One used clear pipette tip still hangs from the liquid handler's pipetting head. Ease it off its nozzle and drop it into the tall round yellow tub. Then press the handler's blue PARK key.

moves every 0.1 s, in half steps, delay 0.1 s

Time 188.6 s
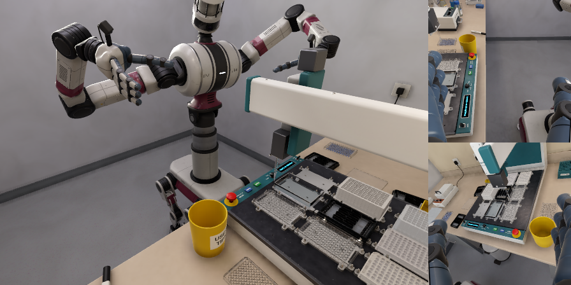C528 R462534397590534472462530412126t500425645i523574647m500574647r477574647e373569457 L575547480423533446444503582126t500576645i523426647m500426647r477426647e605501584

hold
Ri500503499r500503499
Ri500511495r500511495
Ri500517491r500517491
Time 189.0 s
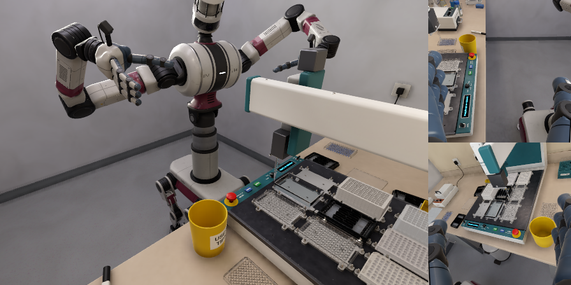C528 R462534397590534472462530412126t500425645i523575646m500574647r477575646e373569457 L575547480423533446444503582126t500576645i523426647m500426647r477426647e605501584

Ri500521487r500521487
Ri500516489r500516489
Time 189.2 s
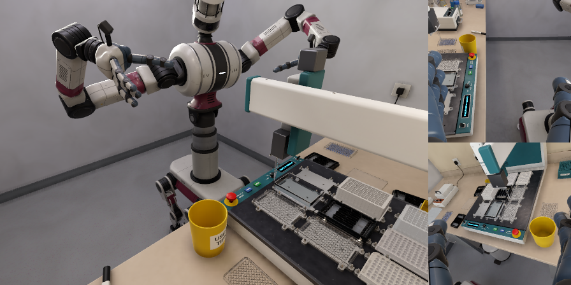C528 R462534397590534472462530412126t500425645i523586641m500574647r477586641e373569457 L575547480423533446444503582126t500576645i523426647m500426647r477426647e605501584

Ri500511492r500511492
Ri500507495r500507495
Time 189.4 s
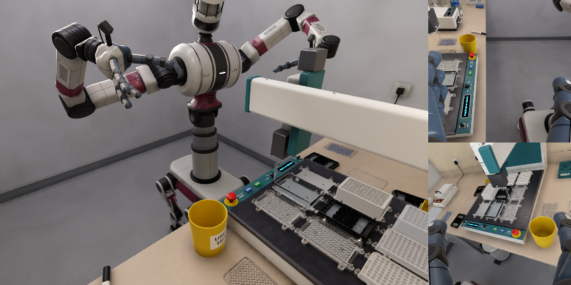C528 R462534397590534472462530412126t500424645i523596634m500574647r477596634e373569457 L575547480423533446444503582126t500576645i523426647m500426647r477426647e605501584

hold
Rt500501500i500502498m500499500r500502498
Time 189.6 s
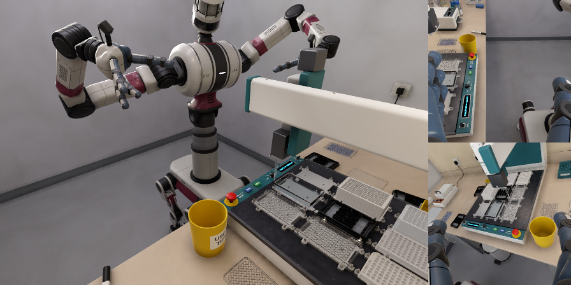C528 R462534397590534472462530412126t500424645i523601630m500574647r477601630e373569457 L575547480423533446444503582126t500576645i523426647m500426647r477426647e605501584

R504504499t500509500m500491500
R513512498498502501500t500512500m500488500
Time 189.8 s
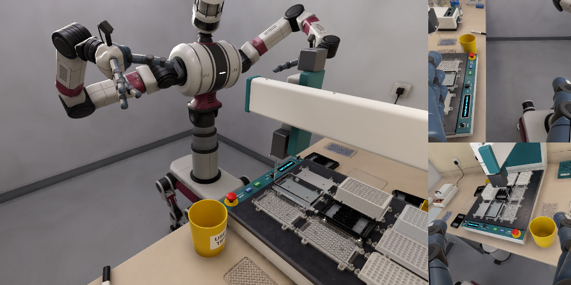C528 R462534397590534472462530412126t500425645i523601631m500573647r477601631e373569457 L575547480423533446444503582126t500576645i523426647m500426647r477426647e605501584

R526524495t500511500m500489500
R537536495495504503500t500509499m500490499
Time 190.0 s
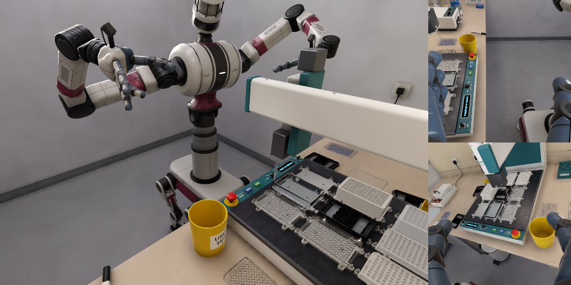C528 R464536396589534471461528412112t500434646i523598633m500563647r477598633e373569457 L575547480423533446444503582126t500576645i523426647m500426647r477426647e605501584

R548544494493506504500t500507499m500489499
R552548493492506506500t500506500m500489500
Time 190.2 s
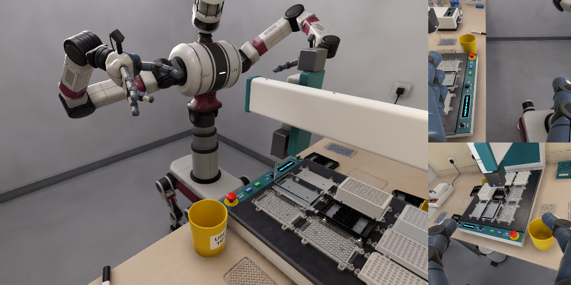C528 R469540396589535469459526413101t500438645i523598633m500557647r477598633e373569457 L575547480423533446444503582126t500576645i523426647m500426647r477426647e605501584

R553548491493504504500t500507500m500488500
R553550491493504504500t500507500m500487500
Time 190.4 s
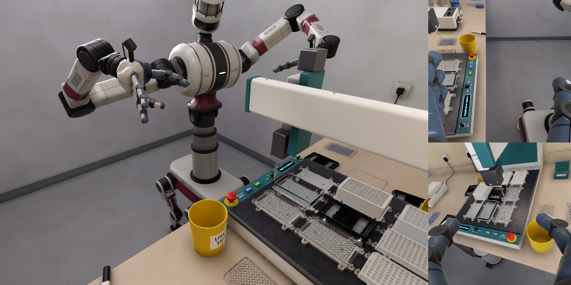C528 R474545395587536467457523413092t500441645i523598633m500551647r477598633e373569457 L575547480423533446444503582126t500576645i523426647m500426647r477426647e605501584

R553550491493506504500t500508500m500488500
R555550492494506505500t500509500m500488500
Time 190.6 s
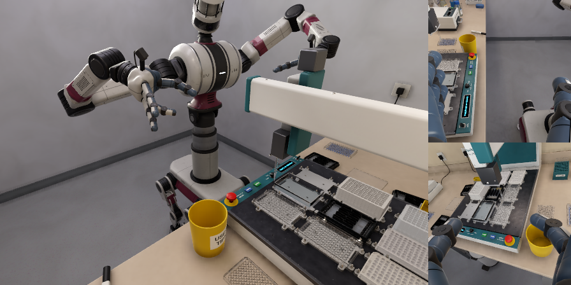C528 R480551394586536464456520413080t500445645i523598633m500543647r477598633e373568456 L575547480423533446444503582126t500576645i523426647m500426647r477426647e605501584

R553548491494506505500t500509500m500488500
R553548491493506504500t500509500m500488500
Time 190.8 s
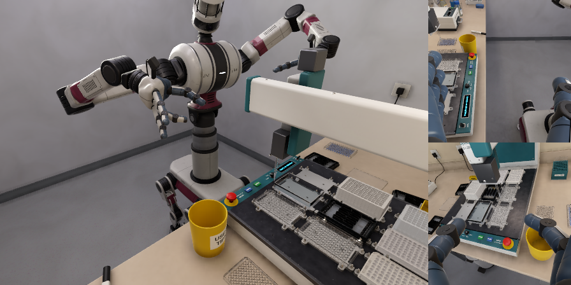C528 R486556392585537462453517413069t500450645i523598633m500536647r477598633e374566454 L575547480423533446444503582126t500576645i523426647m500426647r477426647e605501584

R553548491492506506500t500509500m500490500
R553548489493506504500t500509500m500495500
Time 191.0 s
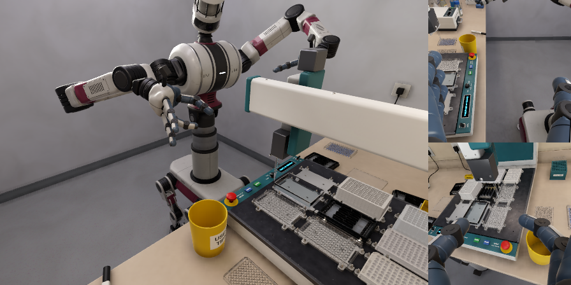C528 R492561391583537459451514414057t500455645i523598633m500529647r477598633e375563452 L575547480423533446444503582126t500576645i523426647m500426647r477426647e605501584

R553548489493506504500t500511500m500496500
R553548489493504504500t500511500m500498500
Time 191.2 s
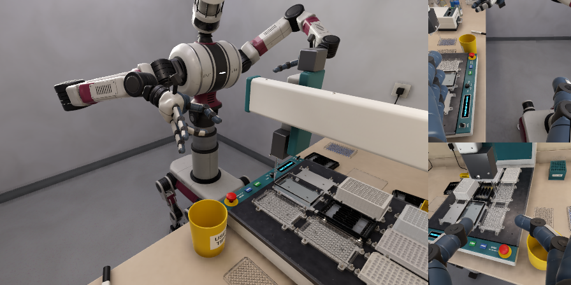C528 R497566390582537456449511415048t500460645i523598633m500526647r477598633e377560448 L575547480423533446443503582126t500576645i523426647m500426647r477426647e605501584

R553546489494504505500t500512500
R554546487494506505500t500503499m500495499
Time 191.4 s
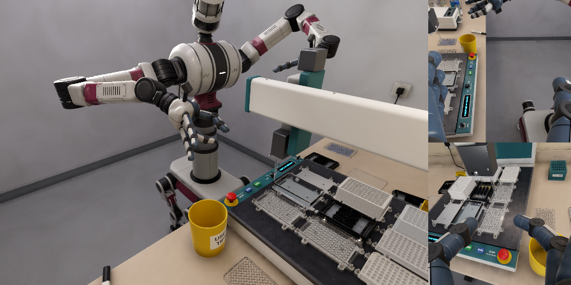C528 R503571389581537454448508415041t500466645i523598633m500524647r477598633e381556444 L575547480423533446443503582126t500576645i523426647m500426647r477426647e605501584

R555544485493506504500t500509497i500502498m500485495r500502498
R555542483493506504500t500502499i500505496m500498499r500505496
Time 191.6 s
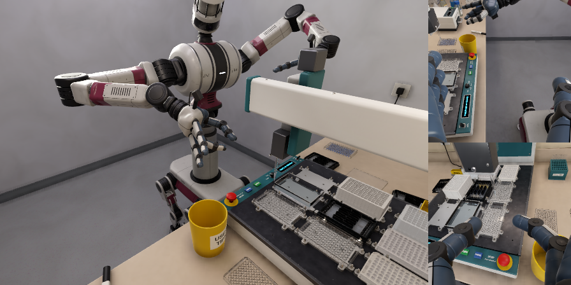C528 R509576388579538452446505416035t500469645i523598633m500522646r477598633e385552439 L575547480423533446443503582126t500576645i523426647m500426647r477426647e605501584

R555542483495504503500t500509498i500503497m500493498r500503497
R556538481495504503500t500502501i500506494m500509503r500506494
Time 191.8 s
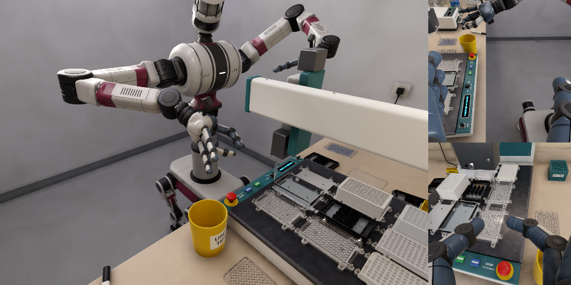C528 R517582385578538449445502417026t500473644i523599633m500517644r477599633e395547432 L575547480423533446443503582126t500576645i523426647m500426647r477426647e605501584

R545528482i500504496r500504496
R531516486i500504496r500504496
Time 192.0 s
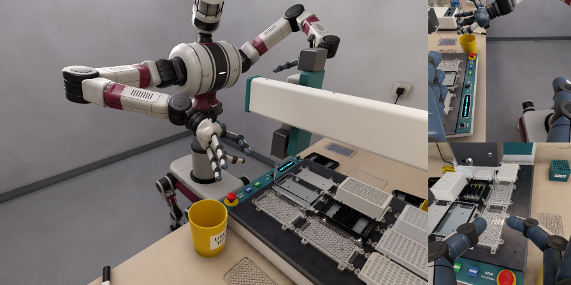C528 R521585384577538448444500417026t500475644i523598633m500519645r477598633e398546429 L575547480423533446443503582126t500576645i523426647m500426647r477426647e605501584

R516506490
R506502495m500501500
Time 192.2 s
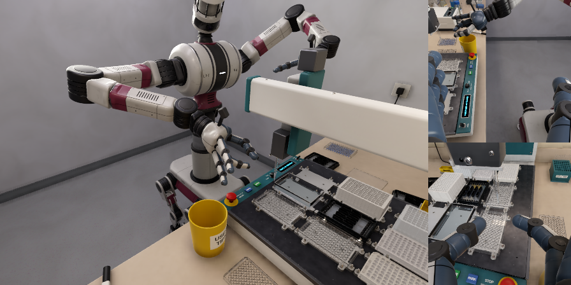C528 R524586382577537448444500417031t500474645i523598633m500523647r477598633e402545427 L575547480423533446443503582126t500576645i523426647m500426647r477426647e605501584

hold
hold
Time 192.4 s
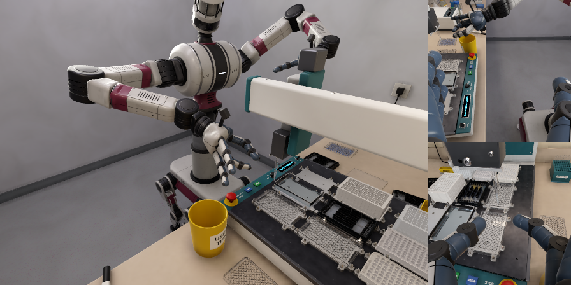C528 R524586382577537448444500417032t500474645i523598633m500524647r477598633e403545426 L575547480423533446444503582126t500576645i523426647m500426647r477426647e605501584

Ri500504496r500504496
Ri500506494
R502498501t500505500i500505496m500495500r500505496
R507498496
R516498488m500495500
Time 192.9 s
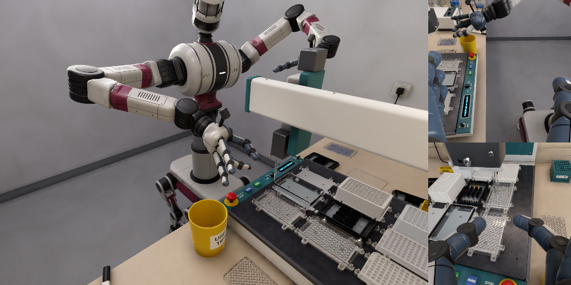C528 R524586382577537448444500417030t500475645i523599632m500523647r477598633e404545426 L575547480423533446444503582126t500576645i523426647m500426647r477426647e605501584

R531500480t500505500m500495500
R543498475t500504500m500495500
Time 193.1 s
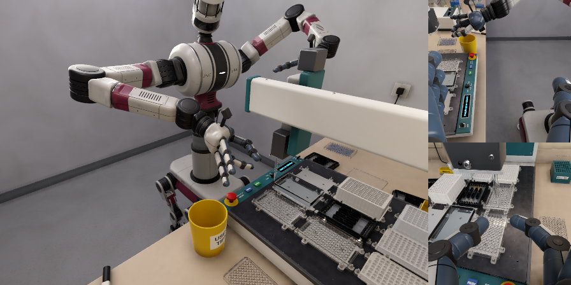C528 R526586381577537448444500417024t500478645i523602630m500519647r477601631e405544425 L575547480423533446444503582126t500576645i523426647m500426647r477426647e605501584

R546498472t500504500m500495500e546496480
R544498473t500504500m500495500
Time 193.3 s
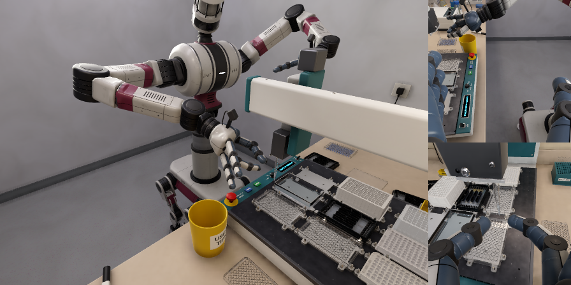C528 R530586378577537448444500417018t500481645i523603629m500517647r477602630e410543423 L575547480423533446444503582126t500576645i523426647m500426647r477426647e605501584

R533498481t500504500m500495500
R521498487t500504500m500495500
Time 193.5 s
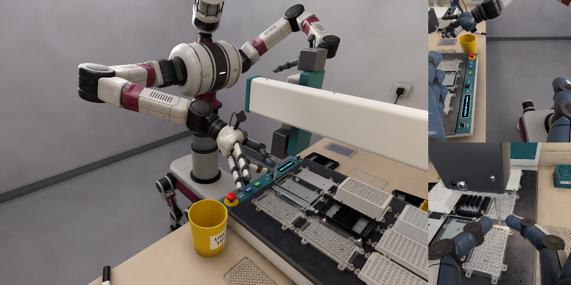C528 R536586375577538448444500417012t500483645i523603629m500513647r477602630e417543421 L575547480423533446444503582126t500576645i523426647m500426647r477426647e605501584

Rt500504500m500494500
Rt500504500m500494500
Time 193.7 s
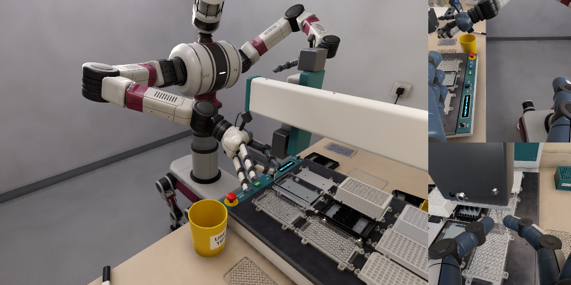C528 R537585374577538448444500417009t500485645i523603629m500511647r477602630e418542420 L575547480423533446444503582126t500576645i523426647m500426647r477426647e605501584

R500500500t500504500m500494499
Rt500500501m500498499
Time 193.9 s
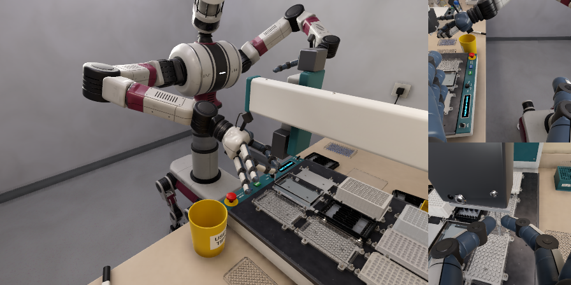C528 R538585374577537448444500417004t500487645i523603629m500509647r477602630e418542420 L575547480423533446444503582126t500576645i523426647m500426647r477426647e605501584

Rt500506497i500499501m500489494r500499500
Rt500512494i500496504m500480489r500497503
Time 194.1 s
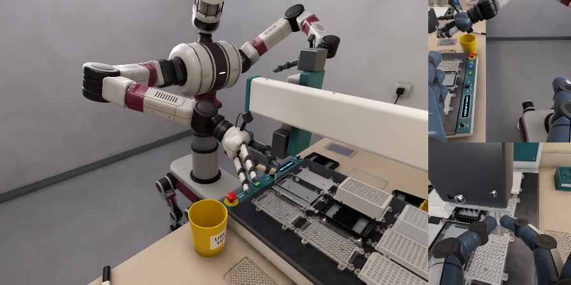C528 R538585374577537448444500417003t500487645i523603629m500508647r477602630e418542420 L575547480423533446444503582126t500576645i523426647m500426647r477426647e605501584

R500502500t500516492i500493506m500475486r500494505
R500504500i500493506r500493505
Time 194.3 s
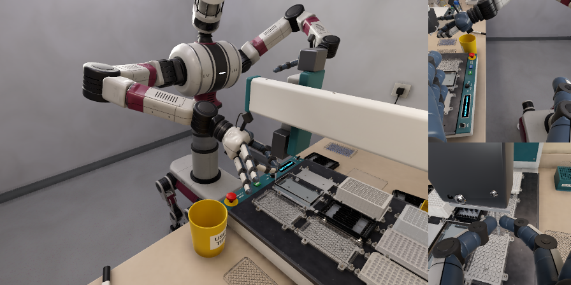C528 R538586374577537448444500417001t500488645i523602630m500507646r477599632e418542420 L575547480423533446444503582126t500576645i523426647m500426647r477426647e605501584

R500510500i500494505r500493505
R500514500i500493505r500493505
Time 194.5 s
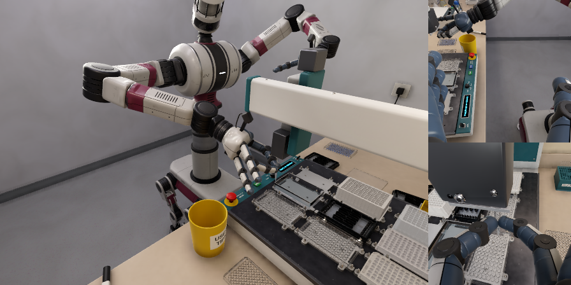C528 R538586374577537448444500417000t500489644i523596635m500505646r477594636e418543420 L575547480423533446444503582126t500576645i523426647m500426647r477426647e605501584

R500520500i500494504r500493504
R500524500
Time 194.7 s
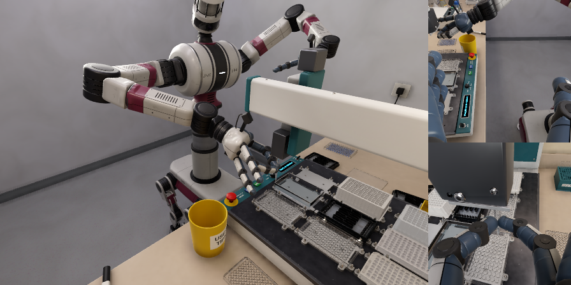C528 R538586374577537448444500417000t500489644i523593637m500505646r477591638e418543420 L575547480423533446444503582126t500576645i523426647m500426647r477426647e605501584

R500522500t500515493i500496503r500495503
R500512500t500510495i500495503m500485492r500494503
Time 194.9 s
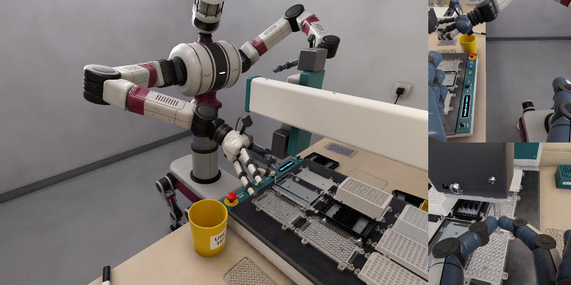C528 R538589374577537448444500417000t500489644i523590639m500505646r477586641e418545420 L575547480423533446444503582126t500576645i523426647m500426647r477426647e605501584

Rt500505498i500496502m500493497r500494503
Rt500504498i500501499m500494498r500498501
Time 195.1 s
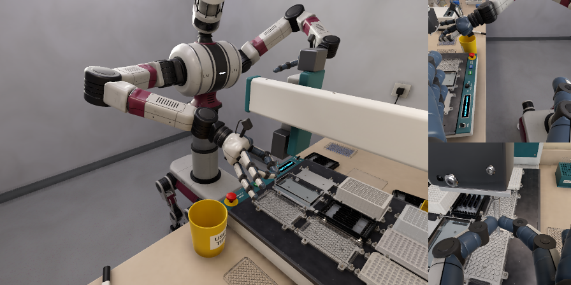C528 R538590374577537448444500417000t500489644i523588641m500505646r477584642e418545420 L575547480423533446444503582126t500576645i523426647m500426647r477426647e605501584

Ri500502499r500502499
Rt500505498i500500499m500491496r500503498
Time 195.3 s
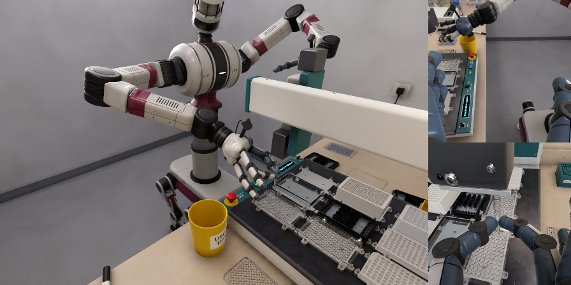C528 R538590374577537448444500417001t500488644i523586642m500507646r477581644e418545420 L575547480423533446444503582126t500576645i523426647m500426647r477426647e605501584

R498500499t500506498m500489495r500501499
R490502497499500502500i500498501m500488495r500498501
